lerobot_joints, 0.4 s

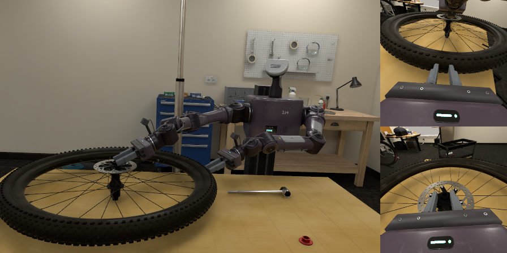R joints 73 61 -57 50 -24 -56 -88, 648 -757 152, 37 -84 -40, -91 -40 1, 31. L joints 70 -19 -75 55 -24 -14 -114, 528 -408 88, 34 -86 -37, -93 -37 0, 25. Torso joints 610. Camera 1668 -571 491, -98 6 -20, 5 100 5
{"right_j1.pos": 72.7, "right_j2.pos": 61.2, "right_j3.pos": -56.9, "right_j4.pos": 50.2, "right_j5.pos": -23.8, "right_j6.pos": -56.0, "right_j7.pos": -87.8, "right_grip.pos": 28, "left_j1.pos": 69.9, "left_j2.pos": -19.2, "left_j3.pos": -75.4, "left_j4.pos": 55.4, "left_j5.pos": -23.8, "left_j6.pos": -14.4, "left_j7.pos": -114.5, "left_grip.pos": 23, "t1.pos": 610.0}

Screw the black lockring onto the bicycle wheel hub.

{"right_j1.pos": 66.3, "right_j2.pos": 75.8, "right_j3.pos": -54.7, "right_j4.pos": 55.9, "right_j5.pos": -28.6, "right_j6.pos": -13.9, "right_j7.pos": -96.8, "right_grip.pos": 28, "left_j1.pos": 69.9, "left_j2.pos": -19.5, "left_j3.pos": -75.5, "left_j4.pos": 54.8, "left_j5.pos": -23.7, "left_j6.pos": -14.1, "left_j7.pos": -114.6, "left_grip.pos": 23, "t1.pos": 610.0}
